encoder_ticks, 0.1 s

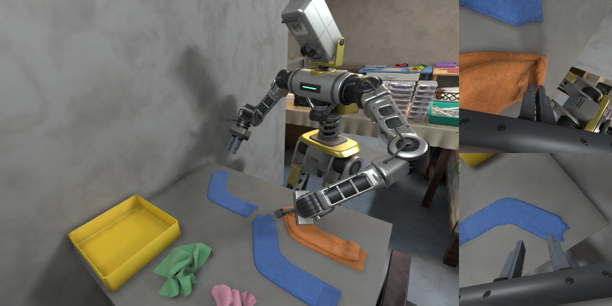R joints 18 36 -32 131 21 -93 42, 423 -176 145, 57 5 -82, 9 -100 0, 36. L joints 57 56 -86 79 122 -75 -22, 367 236 41, -36 -60 -71, -37 -61 70, 4. Torso joints 447. Base. Camera 850 722 637, -37 -81 -45, -89 46 -8
2251,2460,1678,3542,2284,985,2525,36,2692,2682,1073,2948,3433,1195,1792,4,447,0,0,2048

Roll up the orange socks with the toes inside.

2251,2460,1678,3542,2284,984,2524,36,2687,2675,1076,2925,3442,1184,1776,5,447,0,0,2048
